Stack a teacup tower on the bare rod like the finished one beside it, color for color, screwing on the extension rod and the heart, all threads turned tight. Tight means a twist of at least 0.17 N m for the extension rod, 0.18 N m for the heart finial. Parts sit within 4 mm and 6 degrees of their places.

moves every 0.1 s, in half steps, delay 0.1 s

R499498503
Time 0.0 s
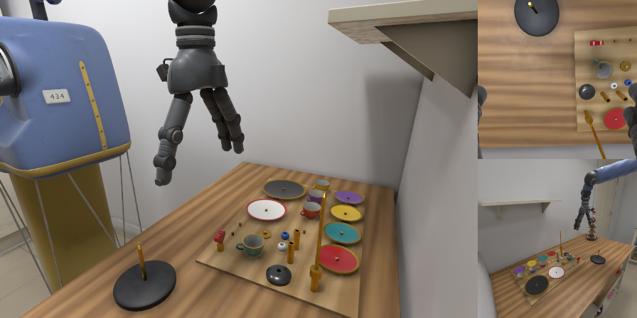C521 R484540361500600500556500583152t500408677i515590678m485590678e379426335

R495490517
R493478539
R489466564500498500500
R483456584
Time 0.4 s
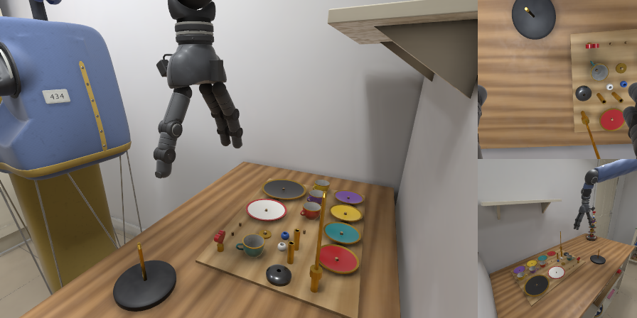C521 R482536368500600501555500583152t500408677i515590678m485590678e379423337

R482450593500496500500e504470528
R482446598500496500500e506466534
R483448600500496500500e508470533
R482448598500496500500e508472533
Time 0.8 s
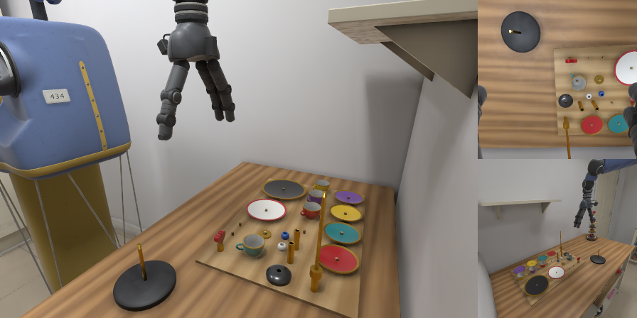C521 R478526388500600500553500585152t500408677i515590678m485590678e379416344

R482448598501496502500e508472535
R482446598503496501500e502454552
R483448600501496502500e497444563
R483446600500496500500e499454556
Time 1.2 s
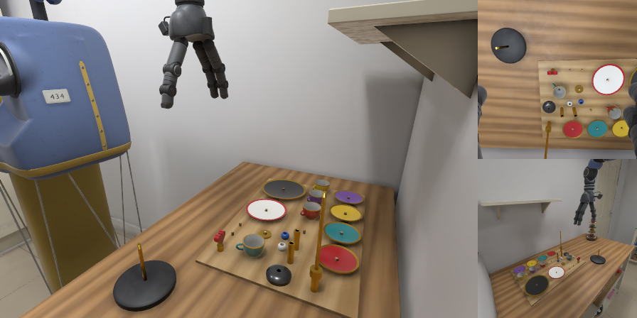C521 R474515409500600499551500586152t500408677i515590678m485590678e379405356

R483448600502496499500e504470545
R484448597503496501500
R483448595501496502500
R482448598500496500500
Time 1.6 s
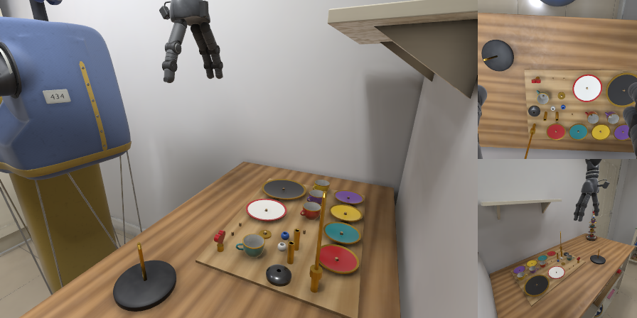C521 R471504429500600499548501588152t500408677i515590678m485590678e380398367

R483448600502496499500
R483448600503496501500e508474552
R484450597501496502500
R485452595
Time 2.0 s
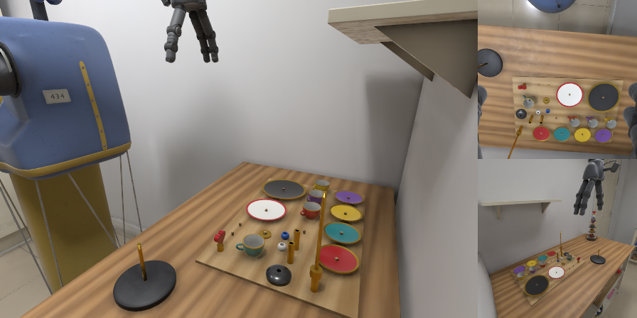C521 R467493450500600499545500589152t500408677i515590678m485590678e381392379

R487460581500498500500
R489468559
R493480534
R499492515
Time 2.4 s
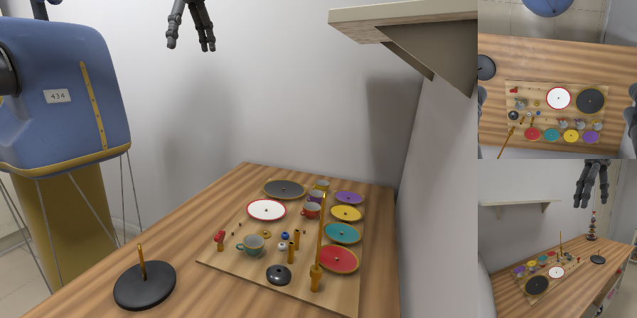C521 R465486463500600499545501589152t500408677i515590678m485590678e382389387

hold
hold
hold
R498498505500498500500
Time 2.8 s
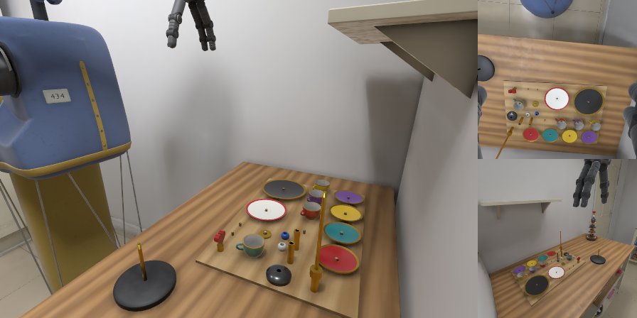C521 R465486463500600500545500589152t500408677i515590678m485590678e383389387

B501501500
B505507501
B512517502
B520528503
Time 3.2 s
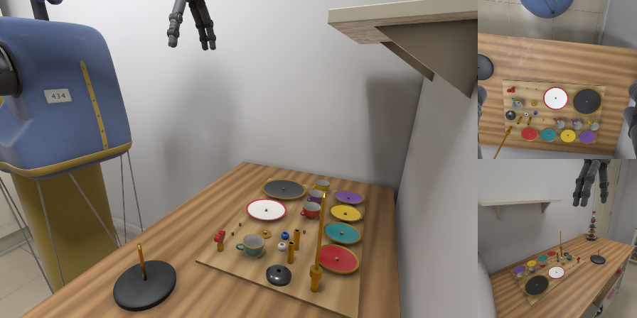C521 R468485465501600500544500590152t500408677i515590678m485590678e387389389

B527538505
B532545506
B535548506
B535548506
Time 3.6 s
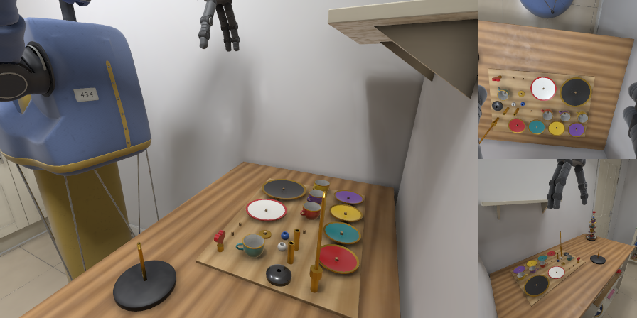C521 R491486476500600500542501591152t500408677i515590678m485590678e410389398

B533546506
B529540505
B523531504
B515521503
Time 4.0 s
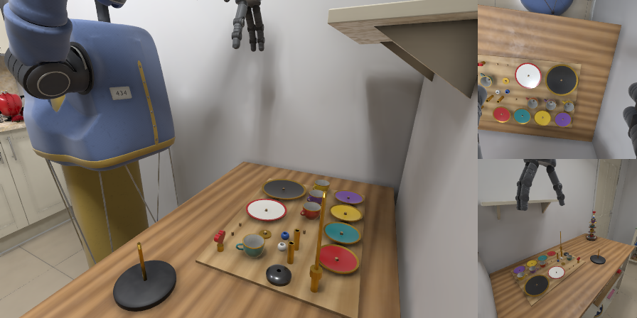C521 R511486486500600499541501591152t500408677i515590678m485590678e431389406

B507510502
hold
hold
hold
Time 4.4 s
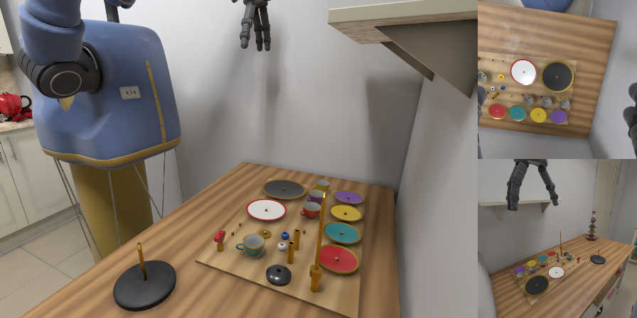C521 R513485487500600500540500591152t500408677i515590678m485590678e434389407

hold
hold
hold
hold
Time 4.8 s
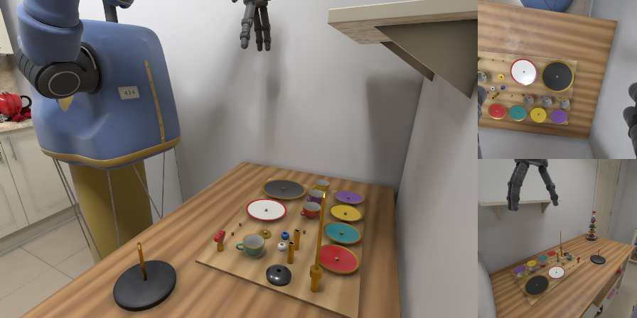C521 R514486487500600500540500591152t500408677i515590678m485590678e434389407

hold
hold
E499500
E484503
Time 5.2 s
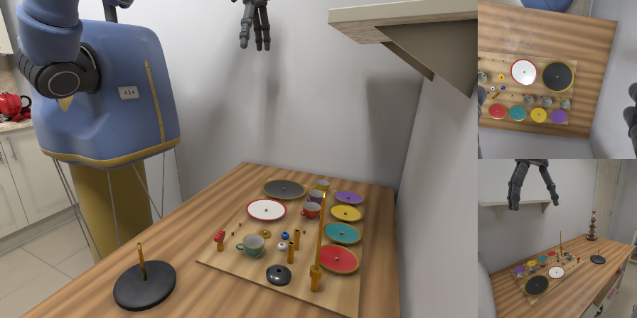C521 R513486487500600500540500591152t500408677i515590678m485590678e434389407

E455508
E422515
E398519
E392520
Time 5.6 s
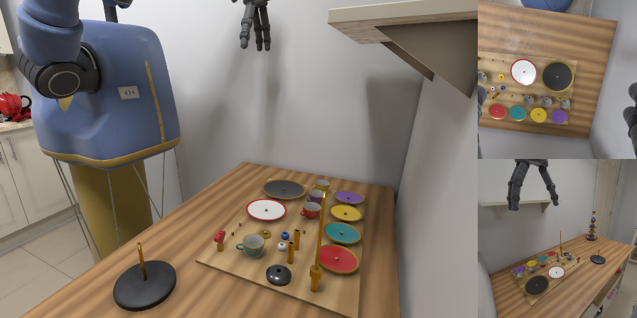C521 R513486487500600500540500591152t500408677i515590678m485590678e434389407

E407517
E439511
hold
hold
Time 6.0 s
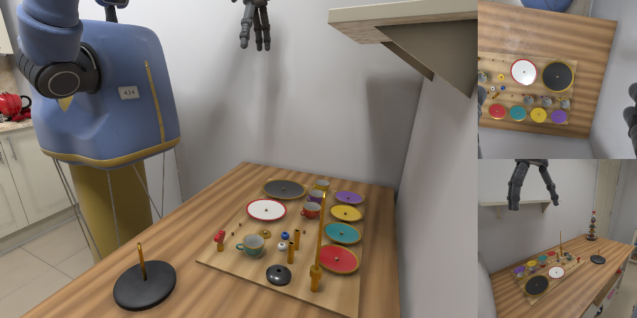C521 R513486487500600500540500591152t500408677i515590678m485590678e434389407

hold
hold
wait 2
R491512485500498500500
R481526465t500504500i500496500m500496500
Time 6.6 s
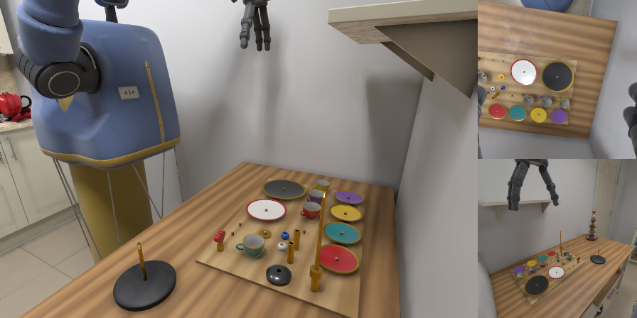C521 R513486486500600500540500592152t500408677i515590678m485590678e434389406

R470540444500496500500t500512500i500488500m500488500
R463548433500494500500e480522428
R460554428500492500500t500510499i500490499m500490499e473524423
R458554427500492500500t500507499i500489499m500489499e473526423
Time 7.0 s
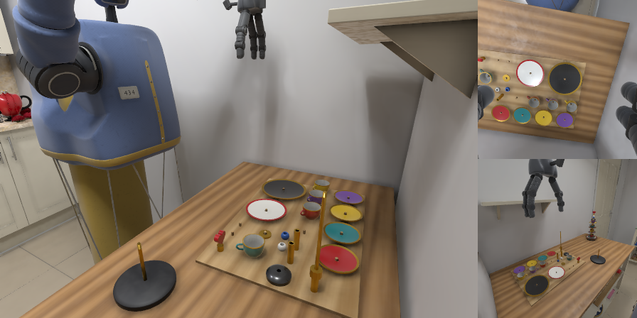C521 R507496473500600500537500593137t500420677i515579678m485579678e429394390

R458556427499492502500t500507500i500489500m500489500e473530423
R458556427499492502500t500506500i500488500m500488500e471530427
R457556428500492500500t500507500i500494500m500494500e467532429
R457554428500492500500t500507500i500495500m500495500e464532429
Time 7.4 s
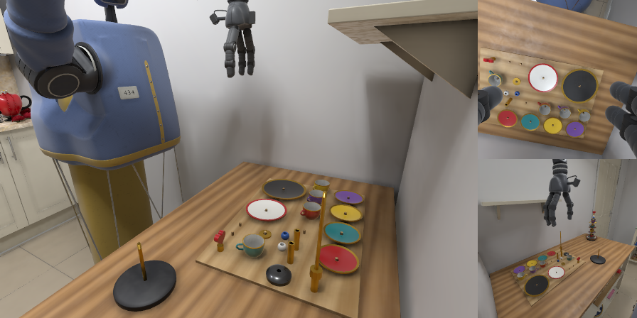C521 R498509456500600500531500595114t500428677i515565678m485565678e422400374

R456556430500492500500t500508500i500496500m500496500e463534433
R457556428497490500500t500499500
R458556427497490500500t500506501i500490500m500490500
R458556427499490502500t500503500i500499500m500499500
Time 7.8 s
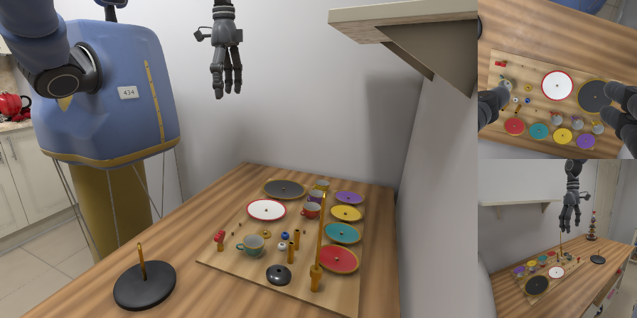C521 R489521440500600500524500597104t500434677i515561678m485561678e414408360

R458556427500490500500t500506500i500497500m500497500e454542436
R459556425500490500500t500501499i500504500m500504500e450540441
R459554425497490500500e452544442
R461556426497490500500t500499500e453548443
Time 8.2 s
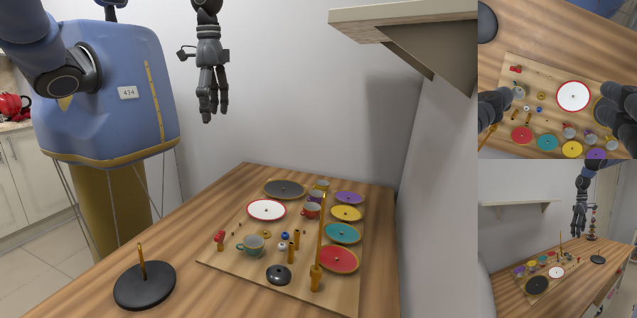C521 R480534423500600501517499599097t500439677i515558678m485558678e404417347

R463556428500490500500e449548445
R461558426500492500500e447550448
R461558426497492500500
R458558427497490500500
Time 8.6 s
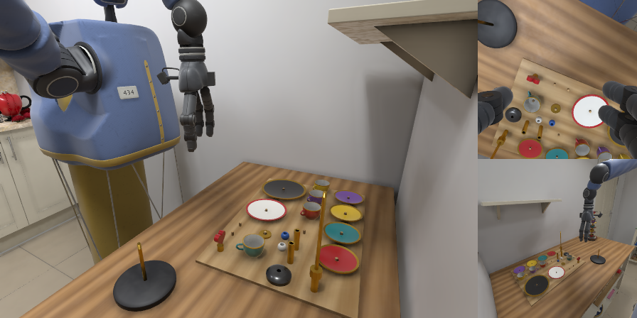C521 R471547406500600501510499600100t500438677i515560678m485560678e393428335

R457556428497490500500
R456558430498492499500e436556458
R455558431498492499500e433554463
R453558433497492500500
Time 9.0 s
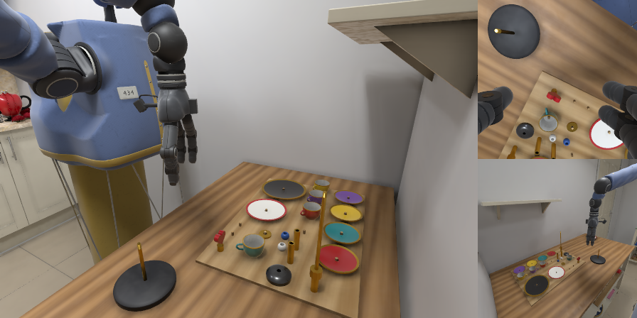C521 R462560390500600501502499600100t500438677i515560678m485560678e379440326

R453558433497492500500
R453558433499492502500
R454556436500494500500e428562475
R456550440498494499500e428550482
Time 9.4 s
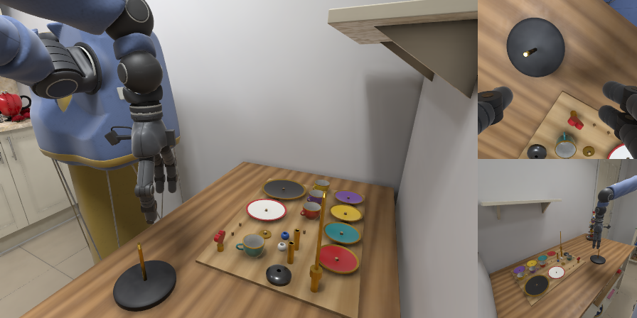C521 R452574375500600501496499600100t500438677i515560678m485560678e364453319

R464538454e443544486
R476526469497498500500
R487514485
hold
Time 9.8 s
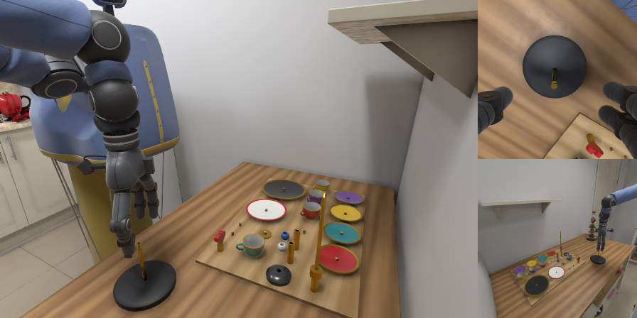C521 R445582365500600501493499600100t500438677i515560678m485560678e356460317

hold
hold
hold
hold
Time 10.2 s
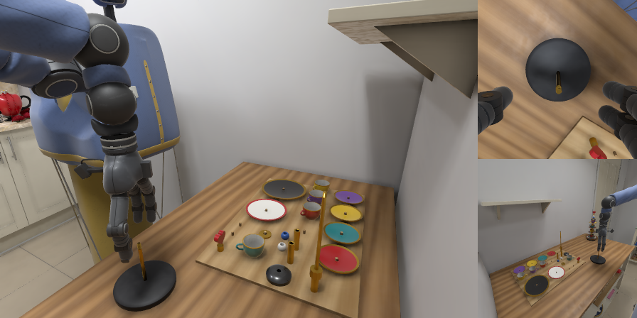C521 R445582365500600500494500600100t500438677i515560678m485560678e356460317

R500496503
R501494506
R501494506
hold
hold
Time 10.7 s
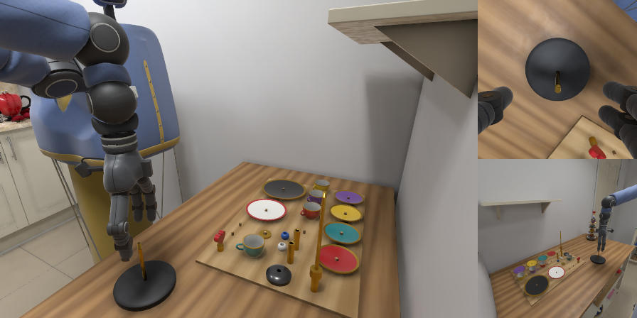C521 R445582365500600500494500600100t500438677i515560678m485560678e356460317

Rt500498500i500503500m500503500
Rt500484499i500516499m500516499
Rt500464493i500534494m500534494
Rt500455485i500549485m500549485
Rt500462483i500538485m500538485
Rt500477487i500525487m500525487
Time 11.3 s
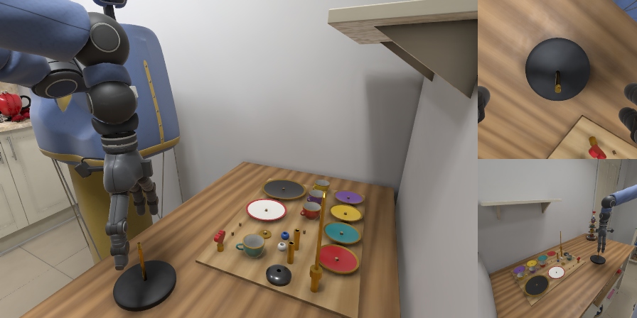C521 R445582365500600500494500600152t500398668i515601670m485601670e356460317

Rt500489493i500512493m500512493
hold
Rt500497497
Rt500499498
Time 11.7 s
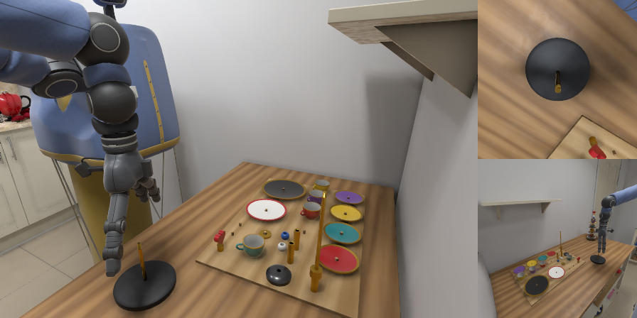C521 R445582365500600500494500600152t500382658i515619660m485619660e356460317

R507498511t500512510i500491505m500491505
R521502529t500514511i500486508m500486508
R537506550i500488508m500488508e568484505
R554512567t500502501i500496503m500496503e597480510
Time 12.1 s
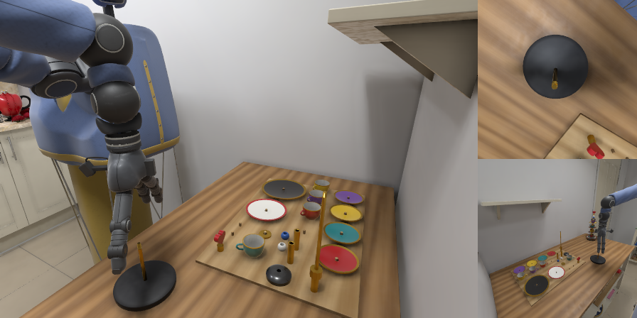C521 R448583369500600500494500600152t500392666i515609666m485609666e365457318

R564514578t500505503i500499500m500499500e613482515
R566516582t500501501i500497502m500497502e616488517
R567514583t500503502i500495503m500495503e617494523
R567514583501498498500t500508504i500490505m500490505e615498529
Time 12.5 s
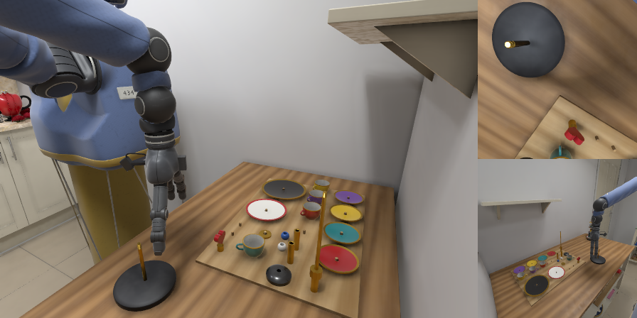C521 R462586385499600500494500600152t500396669i515605668m485605668e393452323

R566516584t500499500i500499501m500499501e612502532
R566514584t500501501i500499500m500499500e608508534
R567512583t500495498i500504499m500504499e606508540
R567514583e602508544
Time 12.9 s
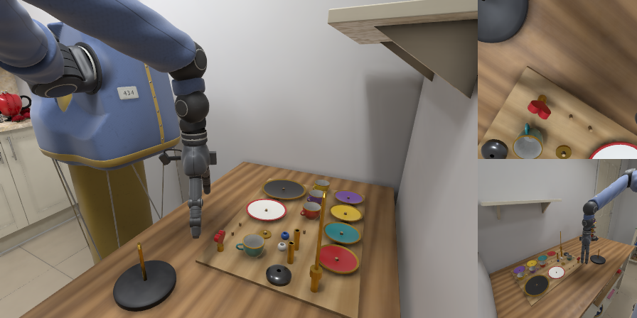C521 R477590403499600500493500600152t500398670i515601671m485601671e420452332

R567514583e597512548
R567512583t500499499e593514550
R567512583e591516553
R567512583e587516558
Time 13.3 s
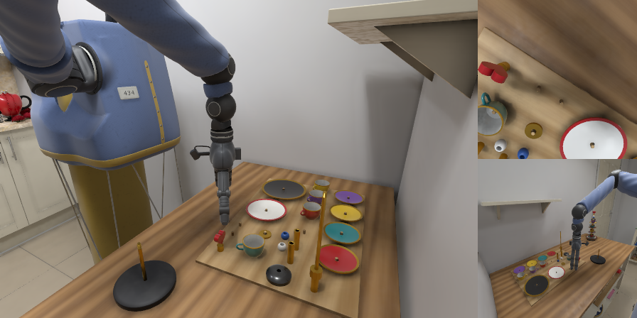C521 R492593421499600500493500600152t500395669i515604670m485604670e442454345

R567514583e583518560
R567514583e579520562
R568514581e575522563
R568514581e570524563
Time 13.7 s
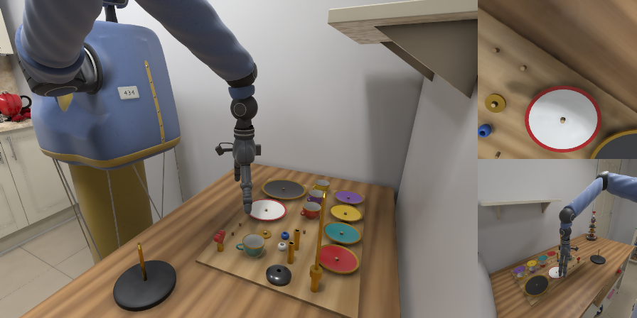C521 R506597438499600500493500600152t500395668i515604670m485604670e461457360

R568514581e569526567
R568516581e565526569
R567516583e561526571
R568516581e557526573
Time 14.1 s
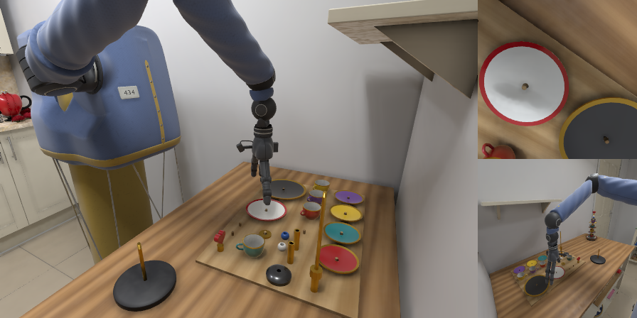C521 R522601455499600500493500600152t500395668i515604670m485604670e476462376

R567514580e553526575
R564514578e549528574
R557512567e541524565
R543508552
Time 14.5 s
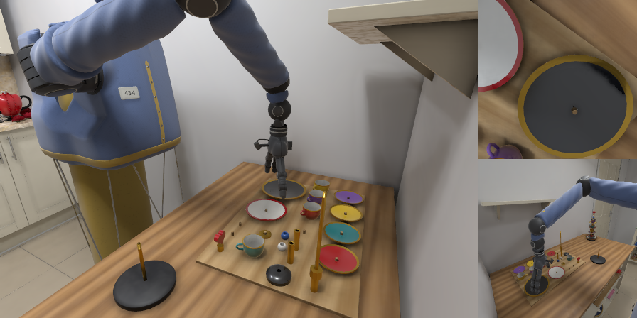C521 R536604472499600500493500600152t500395668i515604670m485604670e487467393

R527504534
R510500516
hold
hold
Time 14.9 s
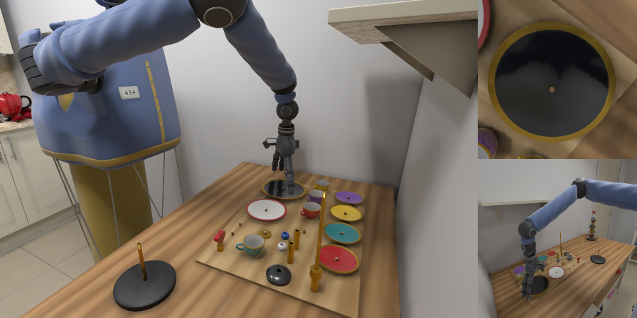C521 R541605478499600500493500600152t500395668i515604670m485604670e489468397

hold
hold
hold
R499500502
hold
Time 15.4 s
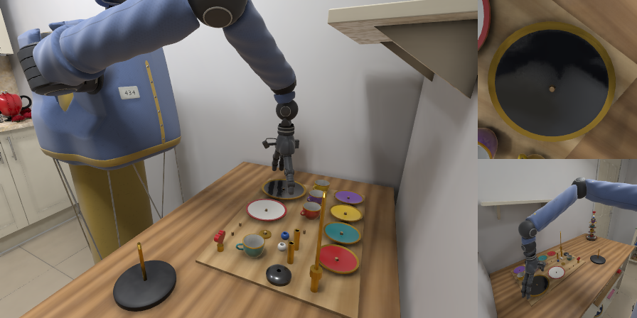C521 R541605478500600500493500600152t500395668i515604670m485604670e489468397

hold
hold
R498514496
R499530492500498500500
R501532493
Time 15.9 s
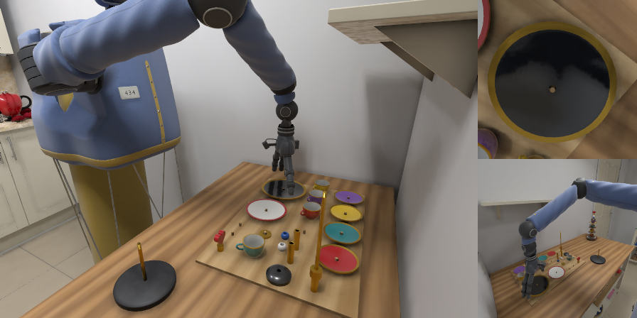C521 R541608477500600500493500600152t500395668i515604670m485604670e489471396

R500524497
R499518502
R498512503
R500506503
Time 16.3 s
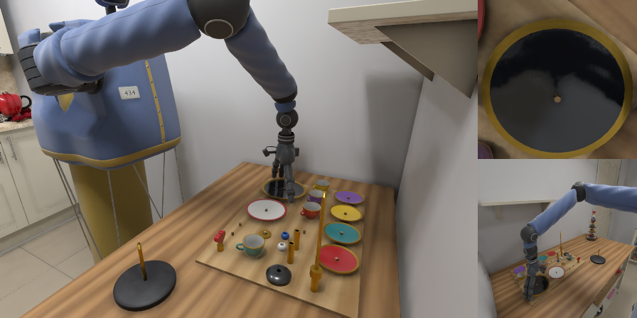C521 R541613476500600501492499600152t500395668i515604670m485604670e490474396

hold
R499498502
Rt500504503i500494504m500494504
Rt500512508i500486508m500486508
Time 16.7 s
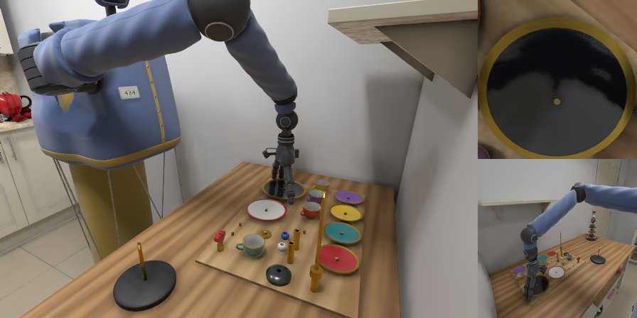C521 R541614476500600501492499600152t500396669i515603671m485603671e490474396

Rt500512507i500486507m500486507
Rt500513505i500487504m500487504
Rt500505501i500499500m500501500
Rt500503501i500499501m500499501
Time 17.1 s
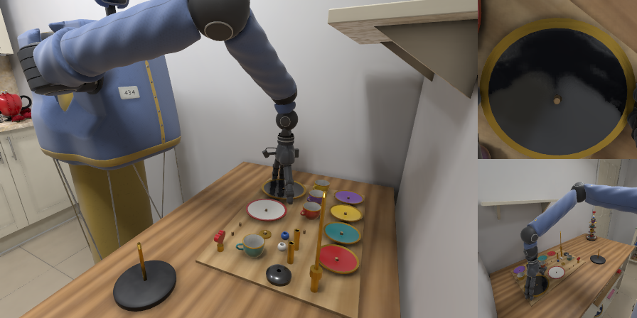C521 R541614476500600501492499600152t500405674i515592676m485592676e490474396

Rt500507504i500495503m500494503
Rt500510504i500491504m500489504
Ri500492503m500491503
Rt500515506i500488505m500487505
Rt500516506i500486504m500486504
